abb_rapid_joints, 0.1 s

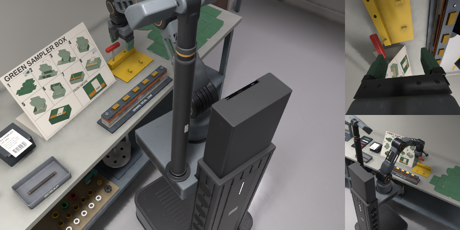R joints -3 28 93 0 60 -103, 544 23 186, 0 0 -100, -96 -27 0, 80. Torso joints 490. Base. Camera -544 569 1168, 50 -38 -77, -59 -81 2
MoveAbsJ [-2.8,27.6,93.0,-0.2,59.6,-102.6], vmax, fine, tool0;
g_MoveTo 80.0;
Set_torso [489.8];
Set_base [0.0,0.0,0.0];

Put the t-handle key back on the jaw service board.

MoveAbsJ [-1.5,21.1,100.9,-0.3,58.7,-103.8], vmax, fine, tool0;
g_MoveTo 94.0;
